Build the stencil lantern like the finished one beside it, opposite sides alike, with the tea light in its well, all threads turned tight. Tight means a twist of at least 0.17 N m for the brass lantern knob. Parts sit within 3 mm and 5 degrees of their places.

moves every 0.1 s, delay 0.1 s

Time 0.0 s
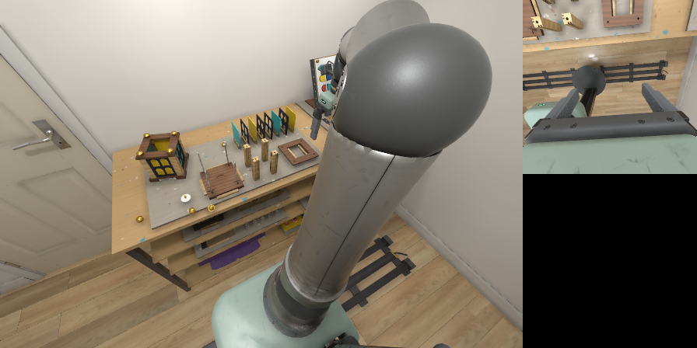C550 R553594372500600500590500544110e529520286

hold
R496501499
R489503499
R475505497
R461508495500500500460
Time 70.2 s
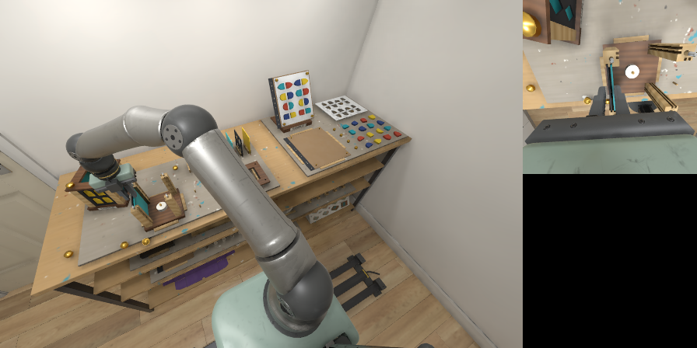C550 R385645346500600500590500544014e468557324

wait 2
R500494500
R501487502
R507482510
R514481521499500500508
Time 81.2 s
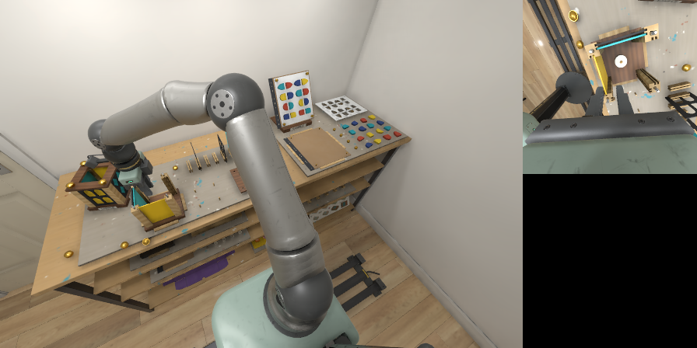C550 R407633348500600500479500598022e490545328

R516497565500539500500
R515505564500539500500
R514509565500539500500
R515512565500539500500
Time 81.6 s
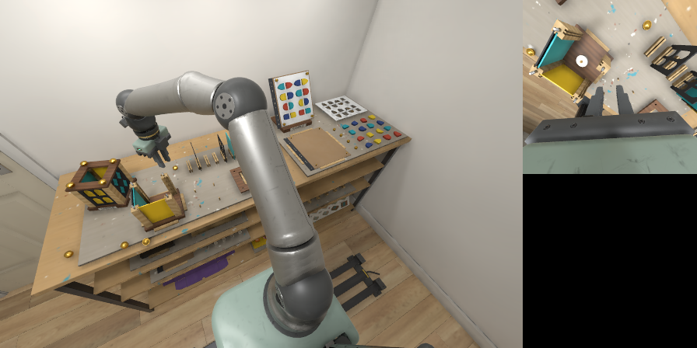C550 R414630375500600500537500593022e491550334

R515513563500538500500
R513515558501532500500
R512518552501526500500
R509521538501517500500
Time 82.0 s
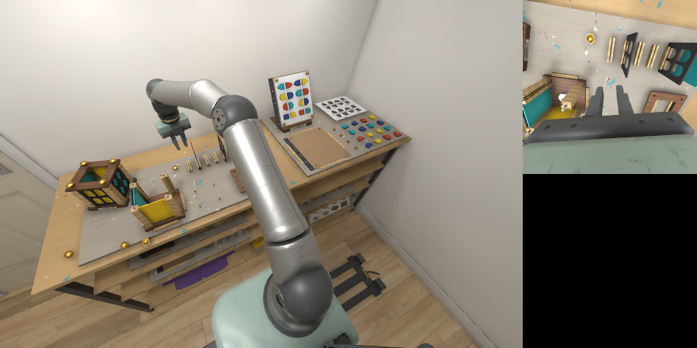C550 R420636406500600499584501555022e485568345

R505522525501508500500
R502518512
R501513504
R500506500500500500500
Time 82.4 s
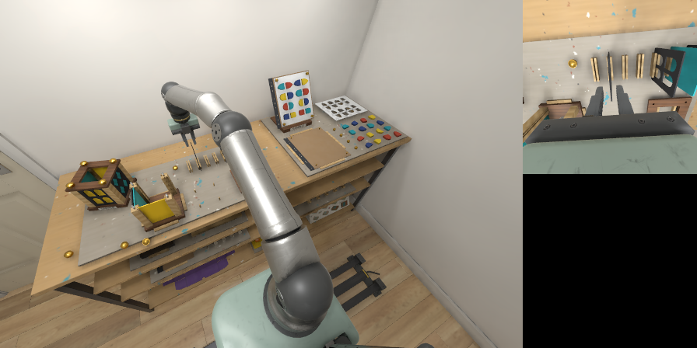C550 R423644415500600500589500545022e483576348

hold
hold
hold
hold
hold
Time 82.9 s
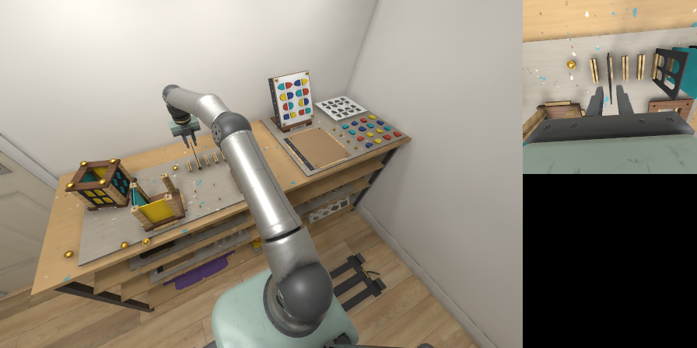C550 R423646415500600500590500545022e483576348

R500509500
R500517499
R500517499
R500510500
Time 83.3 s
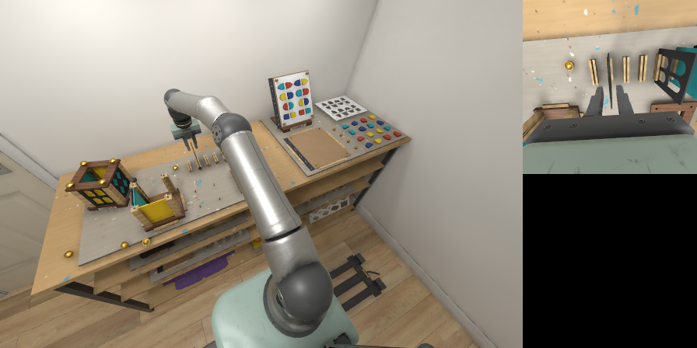C550 R422651415500600500590500545022e483577349

R500505500
hold
R500500500
R500500500501500500478
